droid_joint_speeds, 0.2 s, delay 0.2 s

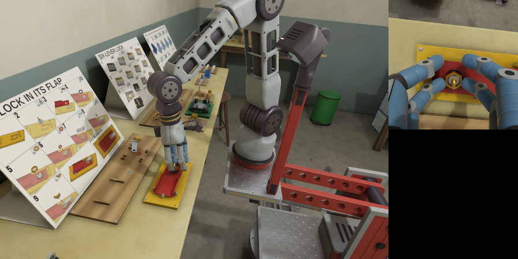R joints -46 12 120 9 58 -58, 570 303 45, -21 -2 -98, -13 99 1, 22, tips 18 -19 146, 18 19 147, -18 19 147, -18 -19 147. Torso joints 245. Base. Camera 439 942 539, 12 -86 -49, -98 -19 8

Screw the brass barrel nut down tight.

[0.02, -0.01, 0.01, 0.03, -0.01, 0.02, 0.90, 0.000, 0.022, 0.000, 0.000, -0.018, 0.000, 0.000, -0.018, 0.000, 0.000, 0.012, 0.000, 0.000, 0.000, 0.000, 0.00]
